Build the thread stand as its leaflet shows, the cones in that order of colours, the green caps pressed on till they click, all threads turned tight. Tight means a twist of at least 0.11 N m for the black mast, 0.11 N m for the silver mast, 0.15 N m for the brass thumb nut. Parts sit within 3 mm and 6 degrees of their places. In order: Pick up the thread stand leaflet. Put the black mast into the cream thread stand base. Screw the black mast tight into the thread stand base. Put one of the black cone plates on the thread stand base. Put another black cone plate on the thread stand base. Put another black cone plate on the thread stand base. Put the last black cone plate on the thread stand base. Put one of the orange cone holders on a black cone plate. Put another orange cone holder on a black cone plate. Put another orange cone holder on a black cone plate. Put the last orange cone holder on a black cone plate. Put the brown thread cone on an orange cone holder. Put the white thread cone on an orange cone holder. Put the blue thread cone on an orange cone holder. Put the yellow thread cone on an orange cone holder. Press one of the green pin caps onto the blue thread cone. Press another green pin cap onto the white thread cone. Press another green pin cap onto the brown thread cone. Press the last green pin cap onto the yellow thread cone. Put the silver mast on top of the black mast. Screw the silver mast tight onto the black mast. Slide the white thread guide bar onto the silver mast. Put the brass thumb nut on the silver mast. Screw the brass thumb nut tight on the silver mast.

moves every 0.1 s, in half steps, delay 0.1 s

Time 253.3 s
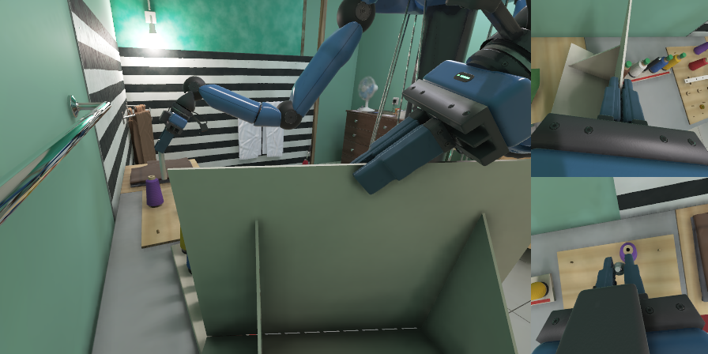C521 R414559460448582477459499591017e520532483 L524526313428569511497482598007e610521364

R554462415
R555466414
R554468415
R554472415
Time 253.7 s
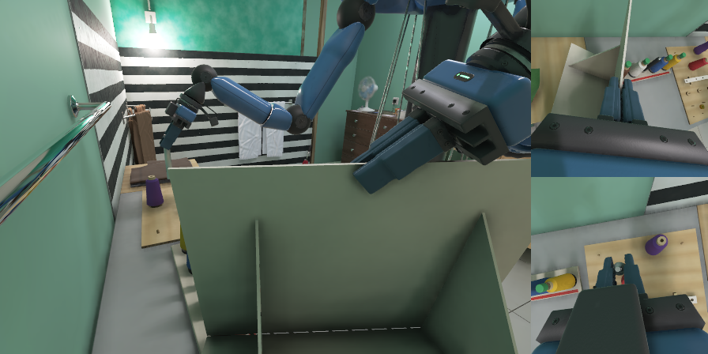C521 R426551441448582477459499591017e527535476 L524525313428569511497482598007e610521364

R555476414
R555480414500500500500
R555484411
R555488411
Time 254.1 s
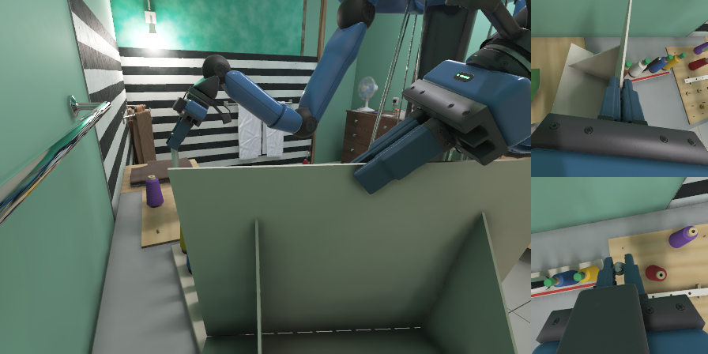C521 R439546422448582477459499591017e531536469 L524525313428569511497482598007e610521364

R555492414
R555494414
R555496411
R555498411
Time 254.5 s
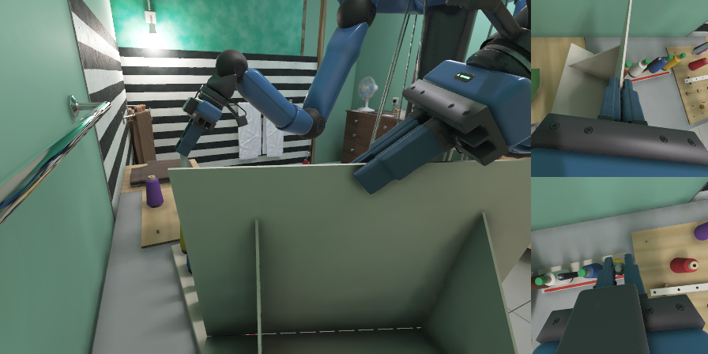C521 R451545402448582477459499591017e535536461 L524526313428569511497482598007e610521364

R555498414
R553498417
R549496421
R543498432
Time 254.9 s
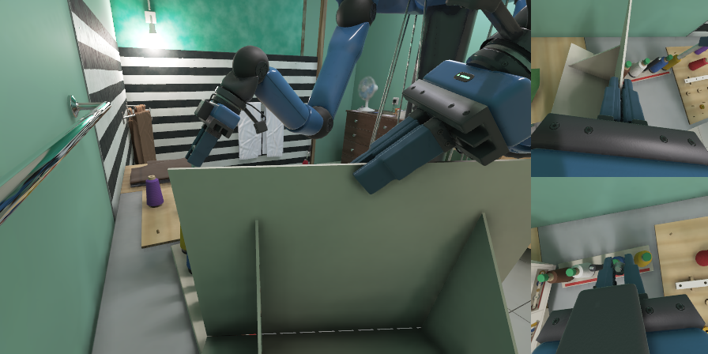C521 R463545382448582477459499591017e538534452 L524526313428569511497482598007e610521364

R535498446
R525498461
R517496475
R510498487
